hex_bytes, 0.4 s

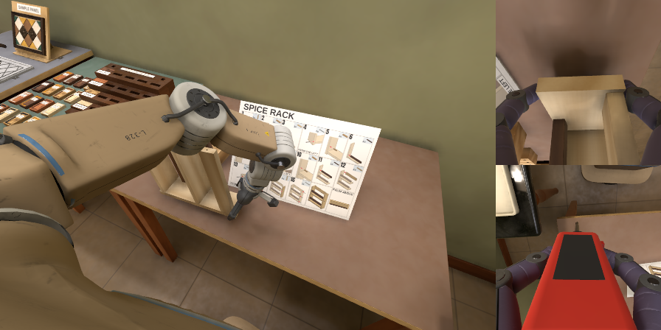R 384 325 54, 0 100 0, -86 0 52, 34, tips 0 -27 145, 0 24 146. L -34 641 409, -32 94 15, -42 0 -91, 72, tips 0 47 146, 0 -42 146. Base. Camera 696, 0 74 67, 100 0 0

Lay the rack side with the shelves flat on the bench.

800800800800800800D8880080080080080080075E7FD9A58006E27FF8B1800800800800800800800800800
